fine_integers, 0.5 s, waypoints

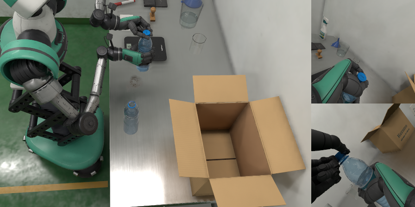R 493 15 172, 80 59 -7, 60 -80 5, 16, tips 14 28 121, 20 62 122, 4 56 120, -12 67 122, -29 78 108. L 473 -15 273, 72 -56 -41, -61 -79 0, 3, tips 18 -36 121, 17 -60 122, 6 -48 65, -10 -42 56, -22 -42 51. Camera 341 -859 1126, 13 51 -85, 99 -9 10
49271,1453,17186,-19259,-6881,-18262,1581,1361,2829,12091,1994,6217,12222,420,5602,11983,-1217,6706,12166,-2881,7752,10803,47278,-1511,27336,22492,-7681,14578,264,1784,-3649,12138,1660,-6022,12228,640,-4806,6487,-1021,-4233,5624,-2198,-4192,5104

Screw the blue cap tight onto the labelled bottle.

48755,1988,17030,-17577,-8638,-16751,29,1979,7246,9973,1963,4224,11536,423,5674,11961,-1217,6782,12191,-2772,7094,10844,47038,-1716,27444,19134,-11731,12264,0,2314,-8252,8834,2766,-1276,8709,646,-4549,6522,-1063,-4195,5669,-2164,-4204,5077
